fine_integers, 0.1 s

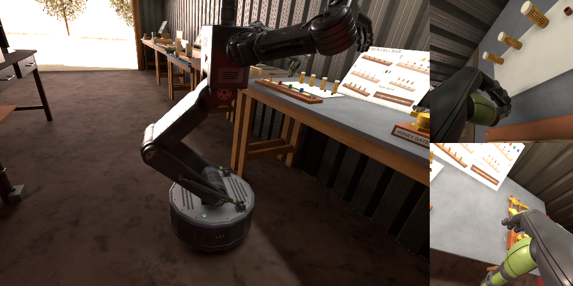R 408 -275 1094, 0 0 -100, 100 0 0, 96, tips 15 -12 123, 21 106 124, 4 106 125, -13 107 122, -28 104 102. L 498 233 908, -11 32 -94, -88 -48 -6, 1, tips 15 -38 124, 24 -52 125, 6 -56 126, -10 -41 62, -21 -39 57. Base. Camera -242 -1052 1132, 20 87 -45, 98 -20 5
40829,-27549,109435,-22198,-22176,7,9600,1495,-1202,12307,2112,10563,12425,395,10631,12533,-1255,10666,12163,-2814,10435,10223,49792,23319,90807,-24912,14649,3886,81,1505,-3834,12441,2357,-5242,12530,588,-5587,12595,-961,-4109,6231,-2136,-3914,5668,0,0,0

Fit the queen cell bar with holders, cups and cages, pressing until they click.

40821,-27549,109460,-22204,-22187,7,9600,1492,-1200,12307,2112,10562,12425,393,10631,12533,-1256,10666,12164,-2815,10434,10224,45565,21710,91340,-24534,15256,3900,16,1505,-3954,12379,2353,-5218,12523,622,-5399,12504,-969,-4076,6255,-2106,-3911,5712,3,-3,-1
